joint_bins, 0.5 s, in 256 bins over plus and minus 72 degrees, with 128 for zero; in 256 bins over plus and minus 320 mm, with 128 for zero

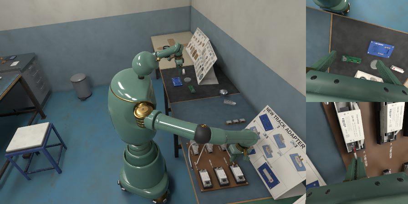R joints 103 39 -124 56 -91 92 72, 565 -381 39, -22 4 -97, -97 -2 22, 4. L joints 56 74 -25 110 148 -149 89, 421 439 214, 0 -1 -100, 0 100 -1, 110. Torso joints 261. Base. Camera 116 -1010 1055, 3 79 -62, 99 -11 -10

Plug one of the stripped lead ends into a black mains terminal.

131 141 132 148 123 109 144 0 129 128 127 128 128 128 129 255 128 128 128 128
